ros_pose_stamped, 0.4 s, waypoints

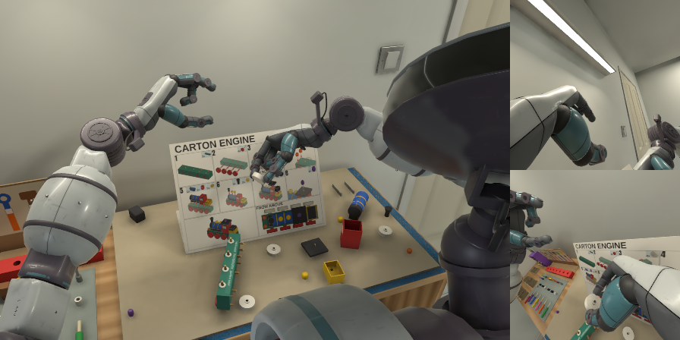R 705 28 250, -44 72 -53, 89 31 -33, 18, tips 21 31 153, 23 84 155, 9 55 79. L 796 138 416, 14 -93 -35, -49 24 -84, 36, tips 21 -19 153, 22 -96 155, 8 -55 93. Base. Camera -66 326 822, 78 -28 -56, -33 -94 2
right_pose: {position: {x: 0.7046, y: 0.0275, z: 0.2505}, orientation: {x: -0.568, y: -0.665, z: -0.149, w: 0.462}}
right_gripper: {position: 0.0185}
right_thumb: {thumb_x: 0.0213, thumb_y: 0.0307, thumb_z: 0.1531}
right_index: {index_x: 0.0226, index_y: 0.0844, index_z: 0.1545}
right_middle: {middle_x: 0.0087, middle_y: 0.0548, middle_z: 0.0791}
left_pose: {position: {x: 0.7958, y: 0.1377, z: 0.4162}, orientation: {x: 0.247, y: -0.782, z: 0.564, w: 0.091}}
left_gripper: {position: 0.0356}
left_thumb: {thumb_x: 0.0212, thumb_y: -0.0193, thumb_z: 0.1533}
left_index: {index_x: 0.0215, index_y: -0.0960, index_z: 0.1549}
left_middle: {middle_x: 0.0083, middle_y: -0.0545, middle_z: 0.0927}
base: {forward: 0.0000, left: 0.0000, turn_left: 0.000}

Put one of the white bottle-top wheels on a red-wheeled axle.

right_pose: {position: {x: 0.7627, y: 0.0401, z: 0.3292}, orientation: {x: -0.574, y: -0.498, z: -0.204, w: 0.617}}
right_gripper: {position: 0.0031}
right_thumb: {thumb_x: 0.0222, thumb_y: 0.0376, thumb_z: 0.1520}
right_index: {index_x: 0.0234, index_y: 0.0780, index_z: 0.1532}
right_middle: {middle_x: 0.0087, middle_y: 0.0549, middle_z: 0.0791}
left_pose: {position: {x: 0.8143, y: 0.1066, z: 0.4295}, orientation: {x: 0.258, y: -0.738, z: 0.615, w: 0.101}}
left_gripper: {position: 0.0355}
left_thumb: {thumb_x: 0.0213, thumb_y: -0.0195, thumb_z: 0.1533}
left_index: {index_x: 0.0214, index_y: -0.0951, index_z: 0.1549}
left_middle: {middle_x: 0.0082, middle_y: -0.0546, middle_z: 0.0930}
